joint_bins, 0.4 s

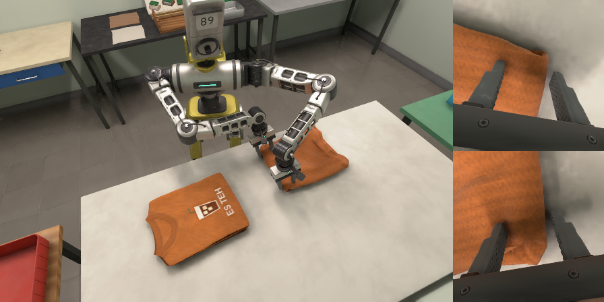R joints 73 -23 -93 83 -120 82 -90, 277 245 28, 18 24 -96, 32 -93 -17, 53. L joints 106 52 -125 103 84 -72 69, 454 307 28, 8 19 -98, 32 -93 -16, 53. Torso joints 348. Base. Camera 976 61 912, -63 0 -78, 5 100 -4

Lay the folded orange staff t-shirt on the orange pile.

126 128 126 127 127 126 128 124 126 127 128 127 126 130 129 124 128 128 128 128
